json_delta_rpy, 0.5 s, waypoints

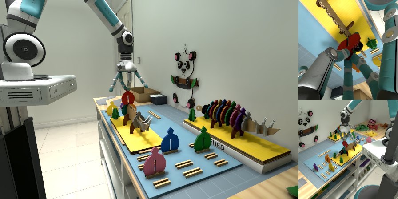R 426 216 235, 1 1 -100, -28 96 0, 2, tips 0 -8 146, 95 -31 143, 6 8 147, -6 8 147, -99 -32 140. Base. Camera 435 -670 371, 12 97 -22, 99 -13 -1

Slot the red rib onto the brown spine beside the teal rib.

{"arm": {"position": {"x": -1.5, "y": -3.4, "z": -4.4}, "rotation": {"roll": 1.4, "pitch": -0.7, "yaw": 0.0}, "grip": 0.06, "thumb": {"thumb_x": 0.0, "thumb_y": 22.3, "thumb_z": -15.6}, "index": {"index_x": 0.2, "index_y": -0.1, "index_z": -0.1}, "middle": {"middle_x": -12.1, "middle_y": -17.8, "middle_z": -14.9}, "ring": {"ring_x": 12.1, "ring_y": -17.9, "ring_z": -14.1}, "little": {"little_x": 0.0, "little_y": 0.1, "little_z": 0.2}}}
